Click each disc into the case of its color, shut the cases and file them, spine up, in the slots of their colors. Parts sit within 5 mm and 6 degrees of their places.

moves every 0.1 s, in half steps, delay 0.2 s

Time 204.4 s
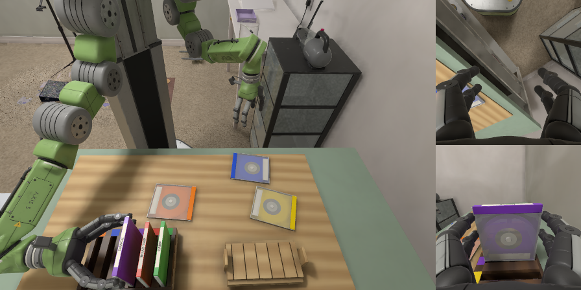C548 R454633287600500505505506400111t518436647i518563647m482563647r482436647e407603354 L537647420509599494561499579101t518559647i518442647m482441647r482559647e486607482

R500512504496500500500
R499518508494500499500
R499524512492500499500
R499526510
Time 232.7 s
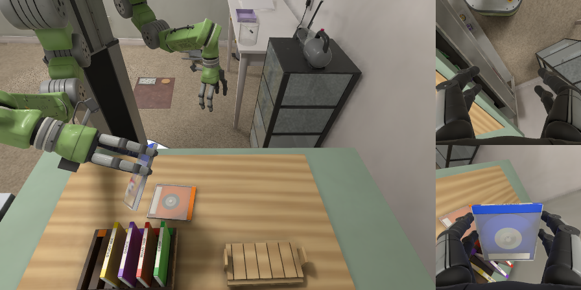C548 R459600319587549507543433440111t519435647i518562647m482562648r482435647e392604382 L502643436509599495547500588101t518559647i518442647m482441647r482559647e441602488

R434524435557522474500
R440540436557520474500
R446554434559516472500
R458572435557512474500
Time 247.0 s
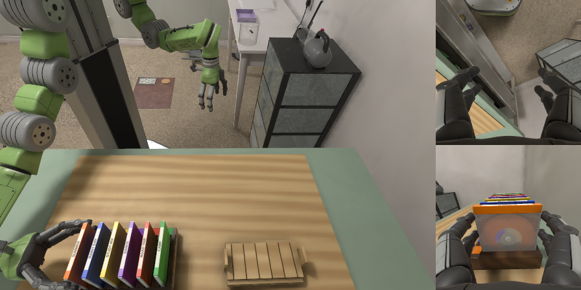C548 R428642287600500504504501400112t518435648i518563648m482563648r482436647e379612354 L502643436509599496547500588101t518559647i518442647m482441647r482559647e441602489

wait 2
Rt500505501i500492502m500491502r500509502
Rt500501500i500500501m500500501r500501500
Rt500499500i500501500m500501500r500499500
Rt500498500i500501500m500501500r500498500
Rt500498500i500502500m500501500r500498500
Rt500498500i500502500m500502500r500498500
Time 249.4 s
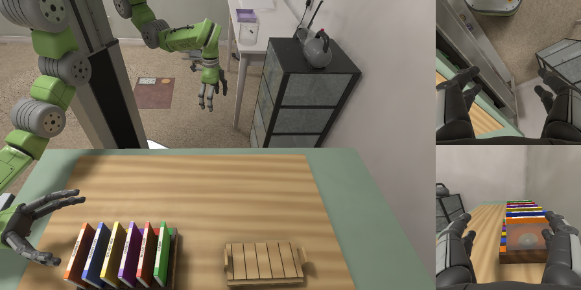C548 R418629304600501503503501400126t518428646i518571647m482572647r482428647e379615376 L502643436509599496547499588101t518559647i518442647m482441647r482559647e441602488

R492474537
R496488518
hold
hold
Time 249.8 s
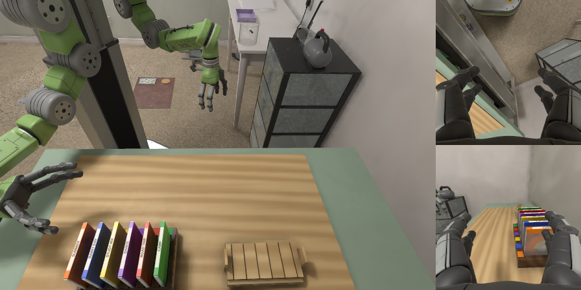C548 R415622314600501503503501400126t518428646i518571647m482572647r482428647e380614383 L502643436509599496547499588101t518559647i518442647m482441647r482559647e441602488

hold
hold
hold
hold
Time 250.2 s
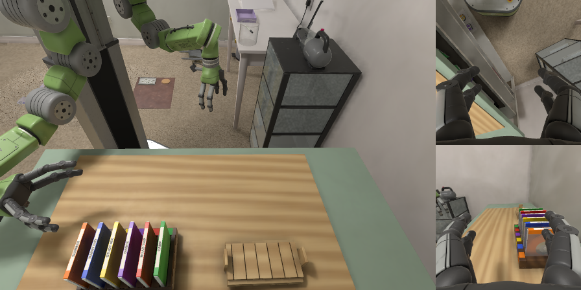C548 R415622314600500504504501400126t518428646i518571647m482572647r482428647e380614383 L502643436509599496547499588101t518559647i518442647m482441647r482559647e441602488

hold
hold
hold
hold
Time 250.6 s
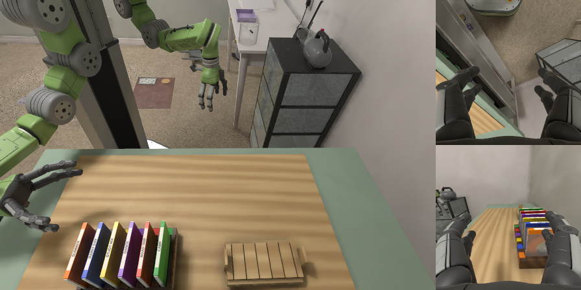C548 R415622314600500504504501400126t518428646i518571647m482572647r482428647e380614383 L502643436509599496547500588101t518559647i518442647m482441647r482559647e441602488

hold
hold
hold
hold
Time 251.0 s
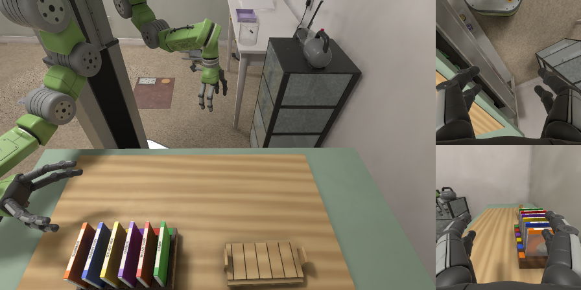C548 R415622314600500504504501400126t518428646i518571647m482572647r482428647e380614383 L502643436509599496547500588101t518559647i518442647m482441647r482559647e441602488

done
